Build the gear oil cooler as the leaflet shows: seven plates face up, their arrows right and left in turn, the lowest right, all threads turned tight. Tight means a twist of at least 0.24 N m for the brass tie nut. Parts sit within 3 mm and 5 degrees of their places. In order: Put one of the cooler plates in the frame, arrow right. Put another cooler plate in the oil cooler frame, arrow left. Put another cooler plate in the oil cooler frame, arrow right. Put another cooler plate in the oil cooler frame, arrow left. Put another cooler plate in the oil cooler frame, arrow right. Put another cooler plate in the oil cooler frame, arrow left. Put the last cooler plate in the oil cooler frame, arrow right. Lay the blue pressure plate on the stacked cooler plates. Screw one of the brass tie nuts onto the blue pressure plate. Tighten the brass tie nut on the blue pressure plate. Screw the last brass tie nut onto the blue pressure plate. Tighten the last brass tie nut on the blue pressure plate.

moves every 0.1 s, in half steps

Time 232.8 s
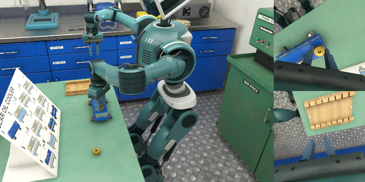C532 R441649585500600500403500474028e466607654 L462674485500600500455500411030e500601423

hold
hold
L500500500500500500500
L500496500
L501478498500498500500
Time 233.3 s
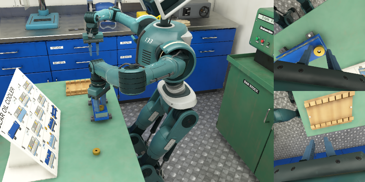C532 R441649585500600500403500474028e466607654 L462673485500600500455500411042e500601423

L502458492500490500500
L500458476500460500500e525474489
L501468461500428500500
L503484451500412500500
L503496446500408500500
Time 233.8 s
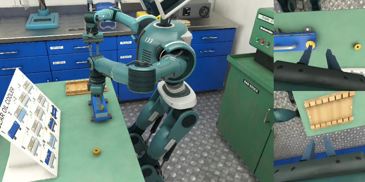C532 R441649585500600500403500474028e466607654 L462665476500600500506500400042e507597419

L502502444500406500500e541502479
L502506444498406499500e537502482
L503508446500408500500e536506484
L503508446500408500500e540508481
L504508444500408500500e535510485
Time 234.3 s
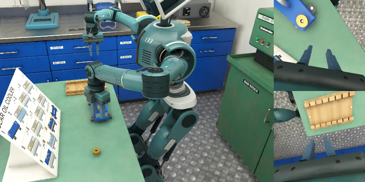C532 R441649585500600500403500474028e466607654 L463666461500600500580500441042e518598414

L504510444500408500500e538510484
L503512446500408500500e532512488
L503512446500406500500e528510491
L503514446498406499500
L503514446498408499500
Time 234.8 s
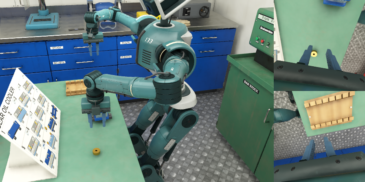C532 R441649585500600500403500474028e466607654 L464670447500600500597500523042e527601410

L502518448500408500500
L502520448500408500500
L504522449500408500500e520506496
L502526453499412502500
L502530463499422502500
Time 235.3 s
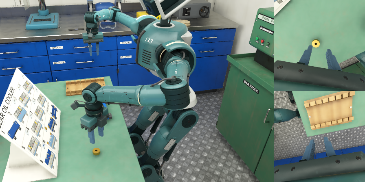C532 R441649585500600500403500474028e466607654 L464676434500600500548500588042e533604409

L503532475500436500500
L501530487498458499500
L500526496498478499500
L500516500500492500500
hold
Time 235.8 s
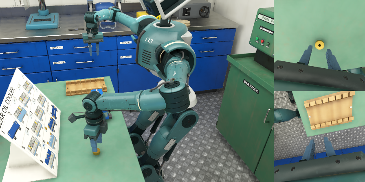C532 R441649585500600500403500474028e466607654 L465682431500600500522500597042e533606408

hold
hold
L496518500500500500505
L493534501
L493540501
L497534501
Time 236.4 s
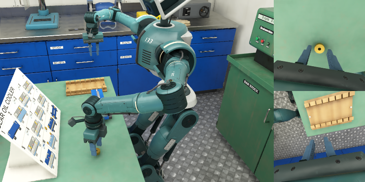C532 R441649585500600500403500474028e466607654 L464688431500600500522500597047e530608409

L500520500
L500506500
hold
hold
L500500500499500502460
L500500500500500500460
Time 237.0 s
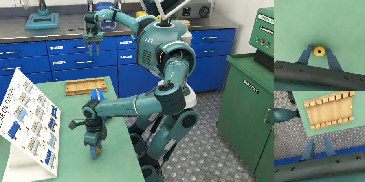C532 R441649585500600500403500474028e466607654 L464690431500600500522500597041e530609409

L500500500500500500460
hold
L500496500
L499474502
L498448510500494500500e506480501
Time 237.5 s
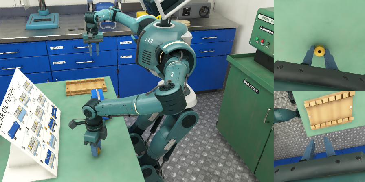C532 R441649585500600500403500474028e466607654 L464688431500600500522500597031e530608409

L495422535500474500500
L491410562500452500500
L487410585500442500500
L486420597500444500500
L485434608501446498500e439452527
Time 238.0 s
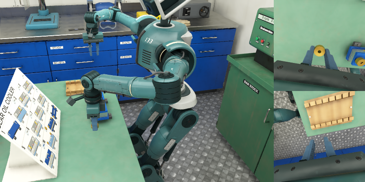C532 R441649585500600500403500474028e466607654 L461667449499600499483501599030e525600411

L484448616503448499500e428450537
L483464622502450501500e422454545
L484478625502450501500e417460556
L483490627502448501500
L483498629502444501500
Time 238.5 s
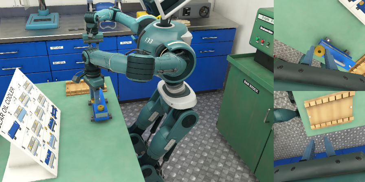C532 R441649585500600500403500474028e466607654 L457658481500600500440500580030e504588425

L481504628500440500500
L482508626502438501500e421476596
L482512626502436501500e429480602
L484518620502434501500e438488606
L486524606502438501500
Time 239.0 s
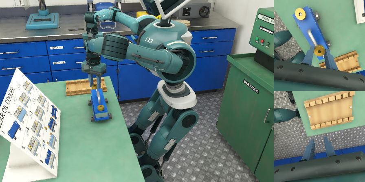C532 R441649585500600500403500474028e466607654 L452661515500600499406500535030e483582451

L490530584502446501500
L492532551502464501500
L495530524502480501500
L497518507502490501500
hold
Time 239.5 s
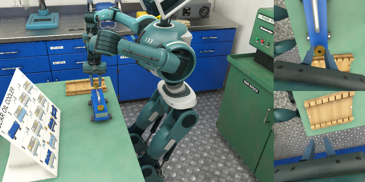C532 R441649585500600500403500474028e466607654 L451668528500600500400500505030e476584463

hold
hold
L503504499500492500500
L503508499498486499500
L503510499498490499500
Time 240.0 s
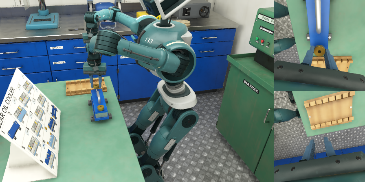C532 R441649585500600500403500474028e466607654 L451669528500600500400500499030e476584464

L502510501
L500512500
L500512500
L500510500
L500508500500508500500
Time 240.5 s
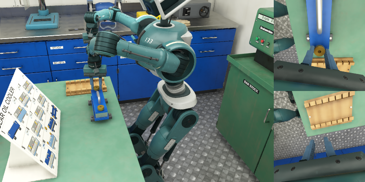C532 R441649585500600500403500474028e466607654 L451672528500600500400500499031e476586465

L501504498500548500500
L501502498500592500500
L501502498500614500500
L501502498500620500500
L501502498500620500500
